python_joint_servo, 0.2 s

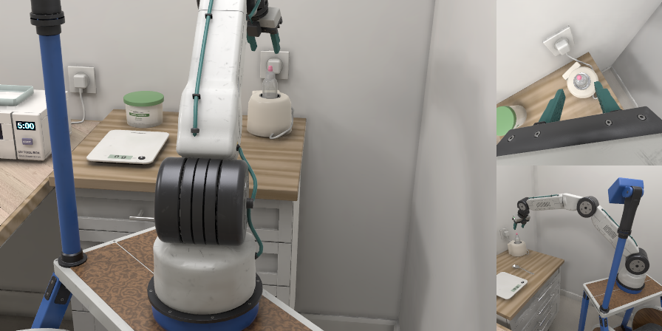R joints -47 46 56 -13 48 25, 863 586 253, 47 25 -85, 47 -88 0, 56. Camera -284 -786 665, 57 72 -39, 78 -62 1
arm.servo_j([-0.820, 0.802, 0.975, -0.235, 0.844, 0.443])
arm.gripper.move(0.056)

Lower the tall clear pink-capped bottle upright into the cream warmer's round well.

arm.servo_j([-0.820, 0.802, 0.975, -0.235, 0.846, 0.444])
